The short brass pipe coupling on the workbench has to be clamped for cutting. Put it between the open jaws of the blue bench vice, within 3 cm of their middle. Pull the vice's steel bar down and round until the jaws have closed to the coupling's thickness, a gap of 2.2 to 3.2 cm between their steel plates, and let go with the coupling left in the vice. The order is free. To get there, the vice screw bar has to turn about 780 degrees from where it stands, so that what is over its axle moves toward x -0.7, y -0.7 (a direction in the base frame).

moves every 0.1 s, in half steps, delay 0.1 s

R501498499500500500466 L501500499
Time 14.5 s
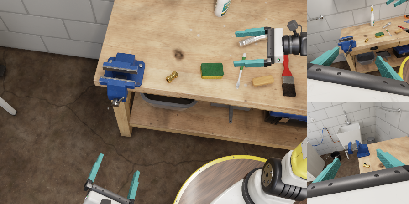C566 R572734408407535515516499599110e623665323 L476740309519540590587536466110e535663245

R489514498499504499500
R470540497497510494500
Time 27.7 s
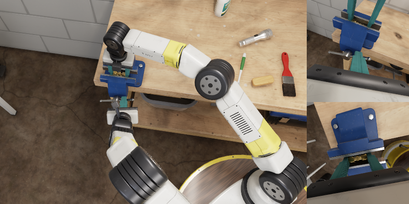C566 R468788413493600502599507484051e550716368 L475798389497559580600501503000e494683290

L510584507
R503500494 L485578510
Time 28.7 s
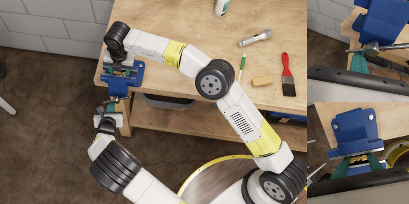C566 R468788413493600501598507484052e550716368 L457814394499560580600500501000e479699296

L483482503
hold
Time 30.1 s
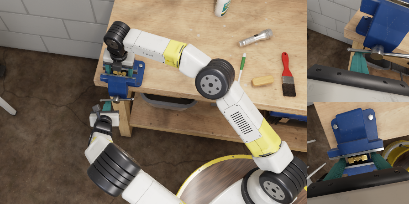C566 R469786413493600502598507484075e551715368 L455813392499560580600500502000e479697294

R517410485 L511464444500500500540
R528412477e517472494 L507456438500500500540
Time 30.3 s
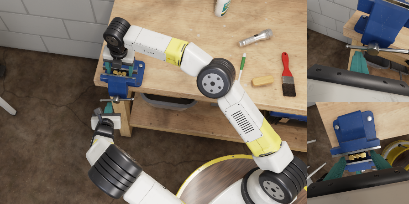C566 R469778412493600502598507484075e552712367 L457810387499560580600500502003e481693290

R537430475499500499500e534466502 L507458440500500500540
R543448472 L504462449500500500538
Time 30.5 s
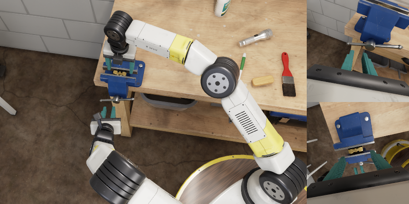C566 R474767408493600501598507484075e557707367 L457804379498559580600500502054e484688284

R540462472 L504468457
R525480482 L502482474
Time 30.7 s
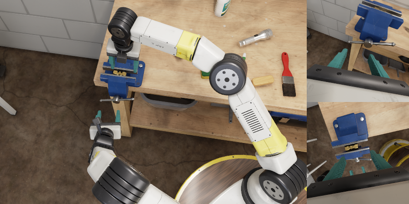C566 R477764406493600501599507484075e562702366 L458801375498559580600500502074e486685280

L503494491
hold
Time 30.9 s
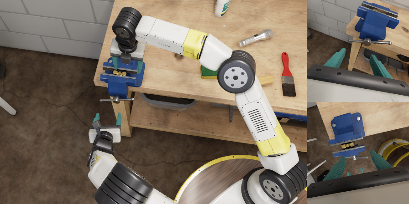C566 R479762405493600501598507484075e563701366 L458800373498559580600500502074e486685279

hold
hold
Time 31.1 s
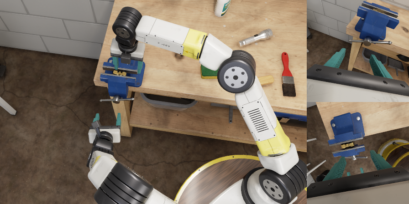C566 R479763405493600501598507484075e563701366 L458800373498559580600500502074e486685279

hold
hold
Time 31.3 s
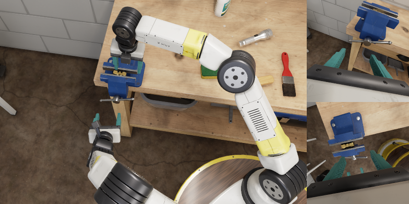C566 R479763405493600501599507484075e563701366 L458800373499559580600500502074e486685279

hold
hold
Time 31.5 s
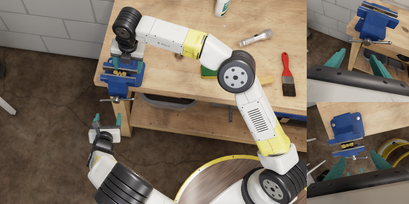C566 R479763405493600501599507484075e563701366 L458800373499559580600500502074e486685279

hold
hold
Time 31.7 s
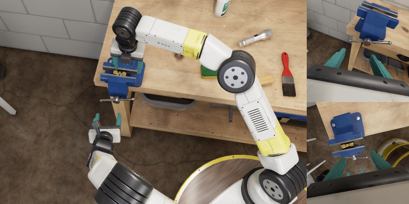C566 R479763405493600501599507484075e563701366 L458800373499559580600500502074e486685279

hold
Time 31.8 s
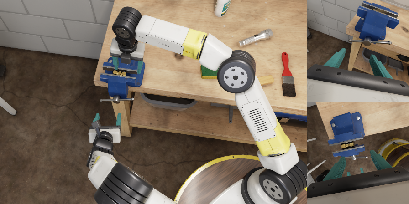C566 R479763405494600501599507484075e563701366 L458800373499559580600500502074e486685279

hold
hold
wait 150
done
